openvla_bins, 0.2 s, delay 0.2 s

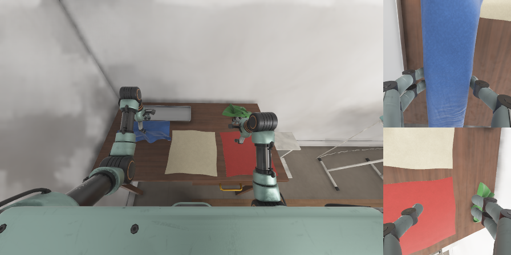R 238 20 685, -6 17 98, 0 -98 17, 80, tips 0 -49 146, 12 48 147, -12 48 147. L -271 -11 755, -1 57 82, 0 82 -57, 65, tips 0 42 145, 12 -40 147, -12 -39 147. Base. Head 0 55. Camera 1561, 2 -57 -82

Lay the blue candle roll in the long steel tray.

128 128 128 128 128 128 161 128 128 128 128 128 128 128 128 128 128 128 128 128 128 128 101 128 128 128 128 128 128 128 128 128 134 125 128 128 128
